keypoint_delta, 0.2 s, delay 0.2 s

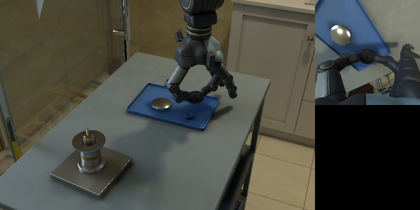R 99 570 872, 0 100 1, 90 -1 44, 35, tips 0 -31 158, 30 105 172, 0 28 159, -30 100 174. Camera 1462, 0 57 82, 100 0 0

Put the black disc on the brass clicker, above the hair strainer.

R489477492513500503486501492t500503499i500506496m500497499r500500500
